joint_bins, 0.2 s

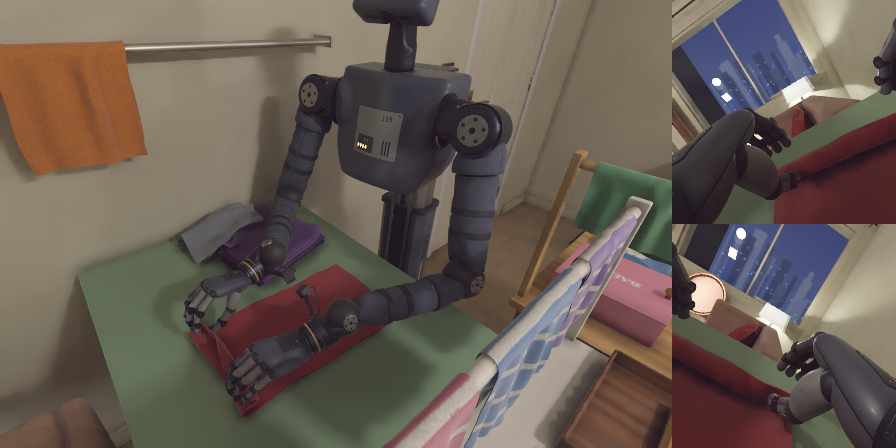R joints 12 15 -41 95 -49 -45 79, 595 -83 844, 65 7 -76, 76 -13 64, 32, tips 15 23 124, 21 71 125, 4 71 125, -13 71 122, -28 73 109. L joints 11 13 -26 90 -8 -19 33, 625 83 844, 59 -27 -76, -76 13 -64, 32, tips 15 -23 124, 21 -70 125, 4 -71 125, -13 -71 122, -28 -73 110. Torso joints 730. Base. Camera 827 459 1441, -66 -54 -53, -65 76 3

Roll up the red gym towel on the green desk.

130 128 128 129 134 126 123 108 128 126 128 128 131 128 128 131 128 128 130 128 128 131 128 130 129 126 128 131 125 129 108 128 130 128 128 125 128 128 125 128 128 125 128 129 125 128 128 128 128 128
